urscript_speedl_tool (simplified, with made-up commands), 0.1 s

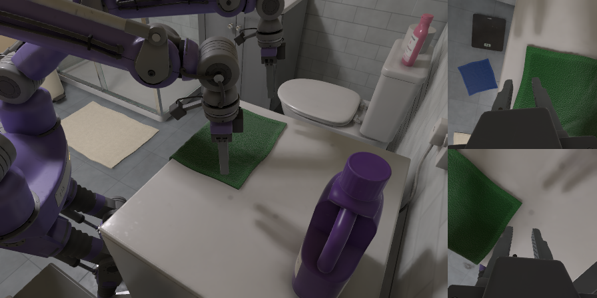R 6 478 474, 6 100 3, -2 3 -100, 29. L 142 481 772, 13 99 -9, -21 -6 -97, 29. Camera 1433, 1 68 73, 100 -1 0

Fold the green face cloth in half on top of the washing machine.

right: speedl(in_tool([0.041, -0.040, 0.103, 0.02, -0.02, 0.25]), a=5)
right: rq_move(163)
left: speedl(in_tool([0.081, 0.052, 0.108, -0.12, 0.17, 0.61]), a=5)
left: rq_move(163)
